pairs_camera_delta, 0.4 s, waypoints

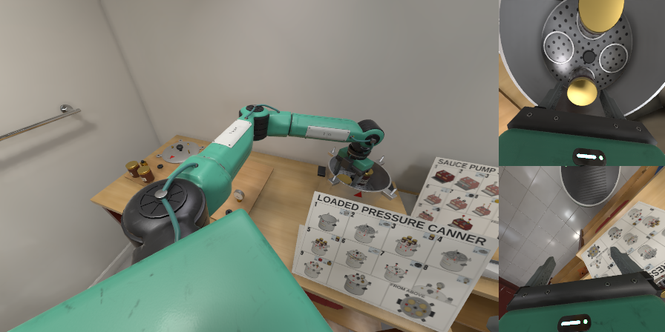R 369 247 184, 0 75 66, -54 -55 63, 110. L 386 51 676, 1 76 65, 43 59 -69, 74. Base. Head 57 41. Camera 1454, 0 -75 -66

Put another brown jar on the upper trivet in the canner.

R: position x=-1 y=+0 z=+0 | L: position x=+0 y=-38 z=-33 rotation rx=+0.0 ry=+0.3 rz=+0.4 | base forward=+0 left=+0 turn_left=-0.1 | head pan=-0.1 tilt=+0.0
